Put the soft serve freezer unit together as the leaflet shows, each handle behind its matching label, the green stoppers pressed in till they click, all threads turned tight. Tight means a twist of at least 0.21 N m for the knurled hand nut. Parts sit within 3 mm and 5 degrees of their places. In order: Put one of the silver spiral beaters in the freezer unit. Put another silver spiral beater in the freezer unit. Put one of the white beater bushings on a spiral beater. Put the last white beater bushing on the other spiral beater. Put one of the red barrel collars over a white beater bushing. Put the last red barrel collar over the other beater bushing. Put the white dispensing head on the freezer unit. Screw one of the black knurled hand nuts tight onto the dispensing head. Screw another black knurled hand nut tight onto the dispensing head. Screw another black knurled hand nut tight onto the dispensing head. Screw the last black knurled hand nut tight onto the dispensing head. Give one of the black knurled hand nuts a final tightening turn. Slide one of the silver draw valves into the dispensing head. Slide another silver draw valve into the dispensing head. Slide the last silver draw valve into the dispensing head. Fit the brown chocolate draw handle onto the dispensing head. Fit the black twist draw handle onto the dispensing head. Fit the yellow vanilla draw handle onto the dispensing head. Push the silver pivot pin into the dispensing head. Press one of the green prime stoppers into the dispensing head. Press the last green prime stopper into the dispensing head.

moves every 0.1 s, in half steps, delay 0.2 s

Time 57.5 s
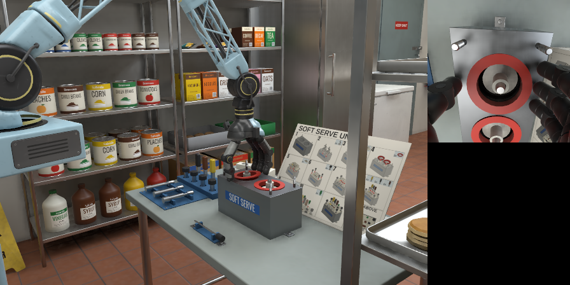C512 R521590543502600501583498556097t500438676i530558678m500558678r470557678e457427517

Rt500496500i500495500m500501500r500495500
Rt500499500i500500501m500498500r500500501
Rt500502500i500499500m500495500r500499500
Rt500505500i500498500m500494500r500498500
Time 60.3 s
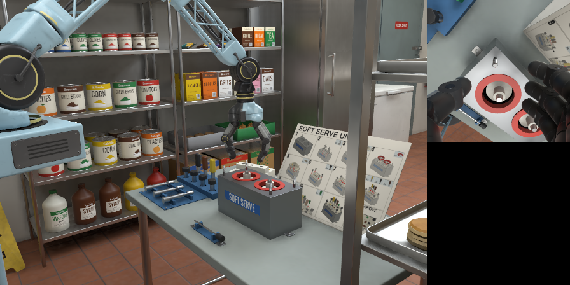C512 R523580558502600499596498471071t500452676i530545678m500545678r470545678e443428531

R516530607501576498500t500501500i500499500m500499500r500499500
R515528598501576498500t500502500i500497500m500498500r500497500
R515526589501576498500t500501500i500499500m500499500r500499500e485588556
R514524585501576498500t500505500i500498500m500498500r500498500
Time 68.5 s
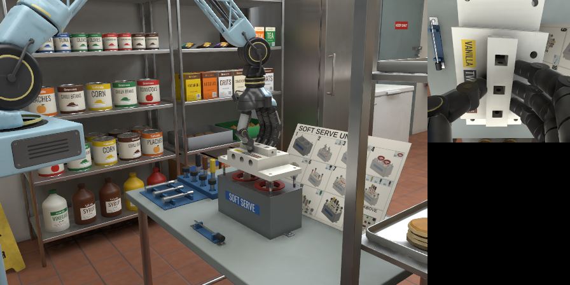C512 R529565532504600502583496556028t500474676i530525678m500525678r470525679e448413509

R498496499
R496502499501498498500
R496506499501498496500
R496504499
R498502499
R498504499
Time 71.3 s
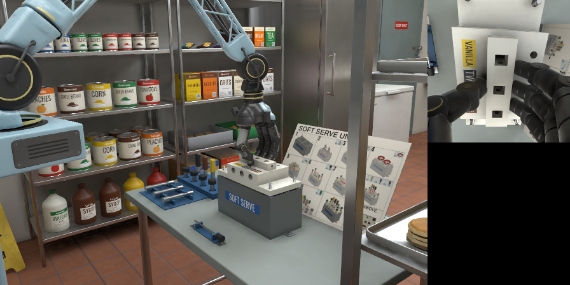C512 R529576532505600503582494557028t500474676i530525678m500525678r470524679e453418511

Rt500499500i500501500m500501500r500501500
hold
Rt500500499i500501500m500501500r500501500
Rt500499500i500501500m500501500
Rt500496500i500504500m500504500r500504500
Rt500492500i500507499m500507499r500508499
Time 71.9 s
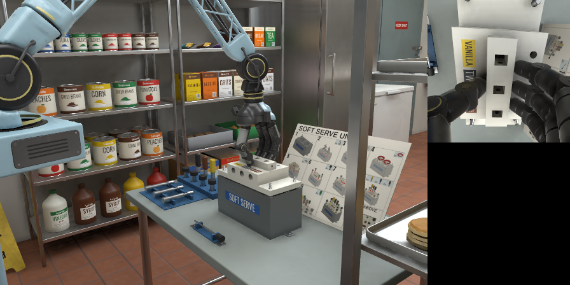C512 R529576532505600503582494557032t500472676i530527678m500527679r470527679e453418511

Rt500491500r500507499
Rt500491500i500503500
Rt500493500m500501500r500501500
hold
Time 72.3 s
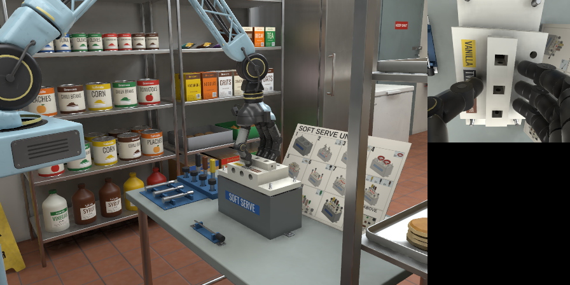C512 R529576532505600503582494557045t500465676i530533678m500533678r470533678e453418511

R500490500
R500466500t500499500
R492450510501482498500t500502500i500498500m500498500r500498500
R478450530500444500500t500504500
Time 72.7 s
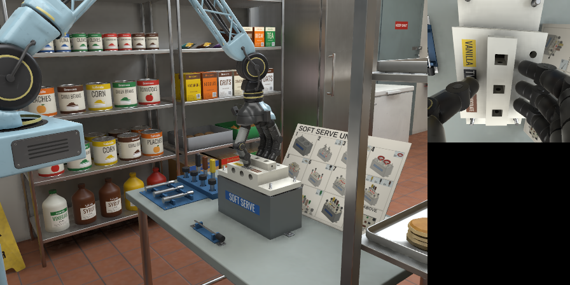C512 R529575532505600503582494557050t500460676i530534678m500534678r470534678e453418511

R461470556500416500500t500504500
R443494585500414500500t500504500
R427514605500426500500t500504499i500497499m500498499r500497499
R421528613500438500500t500501500i500499500m500499500r500499500
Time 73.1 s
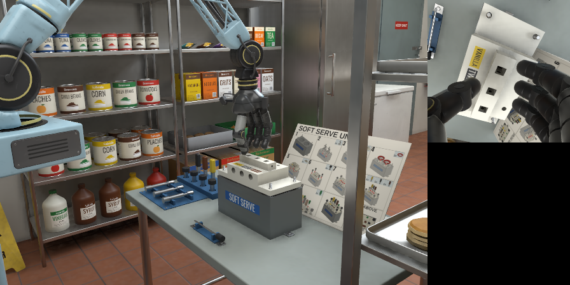C512 R523567540504600505552494585045t500463676i530532678m500532678r470532678e449412506

R425534610500448500500t500501500
R426538608500454500500t500506499i500497500m500497500r500497500e488528553
R426540608502454501500t500499500i500501500m500501500r500501500e489532556
R425542610502448501500t500500501r500501500
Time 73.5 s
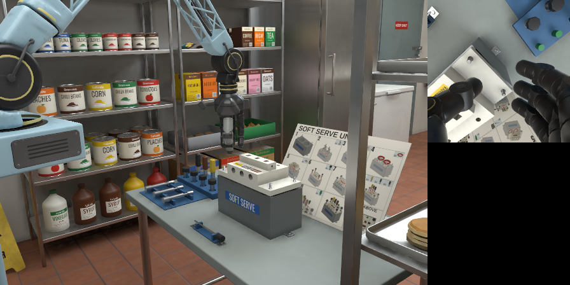C512 R508573563502600506512494599042t500465675i530531678m500531678r470531678e447414512

R426544607500442500500
R426544606500440500500
R424542608502438501500
R426542608502438501500
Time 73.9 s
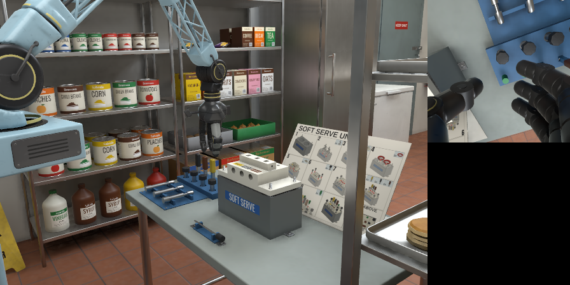C512 R493582585499600505474495596042t500466676i530532678m500532678r470531678e445422524

R426542607502438501500
R426544606502438501500
R431540600502442501500
R441534586502450501500
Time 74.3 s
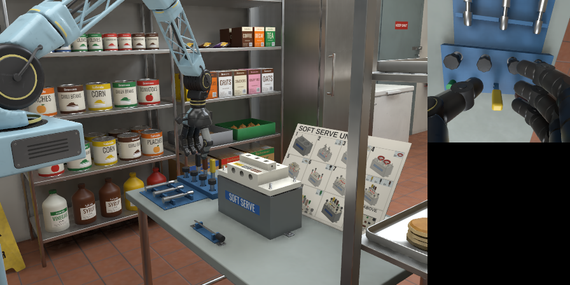C512 R477591607496600504435494575042t500466676i530532678m500532678r470531678e445433535

R454526568502462501500
R467518547502474501500e487532529
R483510528501484498500e488518519
R491504512e495508507
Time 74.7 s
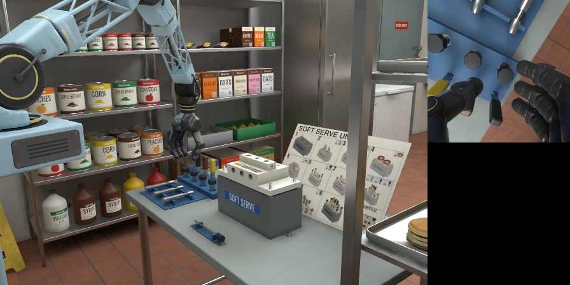C512 R466597624494600503414494550042t500466676i530532678m500532678r470531678e444445544

hold
hold
hold
R500518500
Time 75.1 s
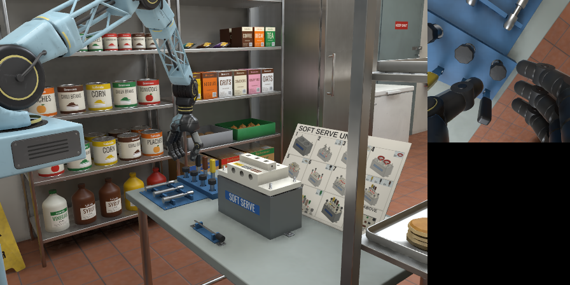C512 R464598626495600503411494546042t500466676i530532678m500532678r470531678e443447547

R500536500501500503500
R498552499
R500552500t500502500i500498500m500499500r500499500
R498544499t500506500i500495500m500495500r500495500
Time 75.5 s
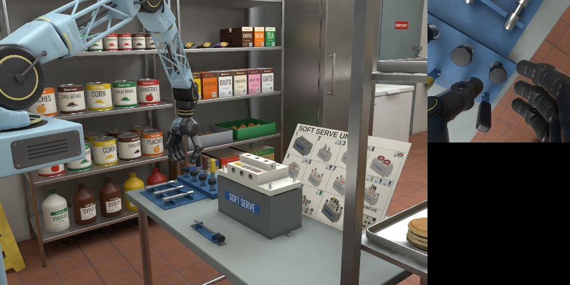C512 R464603627494600503411493546042t500466676i530532678m500532678r470531678e444450547

R500532500t500509500i500492500m500492500r500492500
R500516500t500511500i500490500m500490500r500489500
Rt500507500i500489500m500489500r500489500
Rt500501500i500495500m500501500r500495500
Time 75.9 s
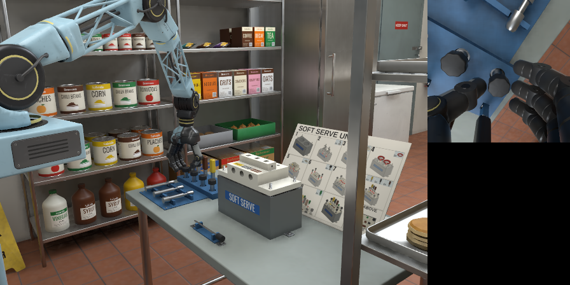C512 R464611627494600503411493546031t500472676i530526678m500526678r470526678e445456550

Rt500502499i500499500m500499499r500499500
Rt500507497i500500499m500496498r500500499
Rt500511496i500497498m500493498r500497498
R500496500t500513496i500496498m500491498r500496498
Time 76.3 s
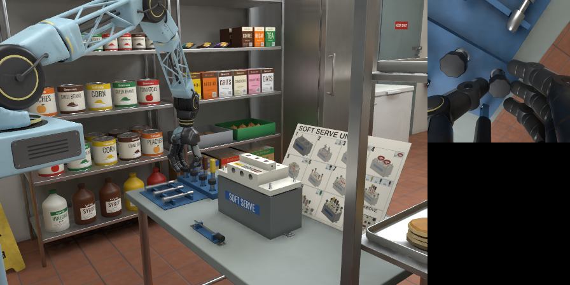C512 R464611627494600503411493546028t500475676i530519678m500526678r470519678e445456550

R501474498500498500500
R503450493500494500500t500510497m500489497
R516422470500484500500m500487496e501436464
R529408443500476500500i500499500r500499500e514420443
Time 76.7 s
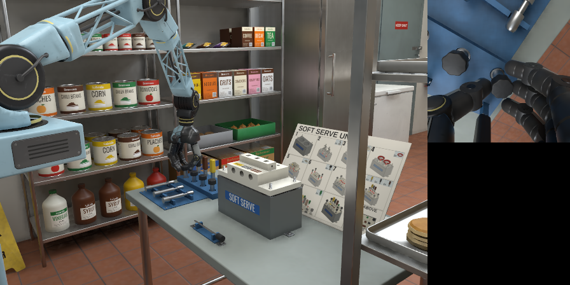C512 R464608626494600503411493545026t500479675i530516676m500528679r470515676e445455549

R543412416500474500500
R553426398498476499500
R559442388498478499500
R558450383497482501500
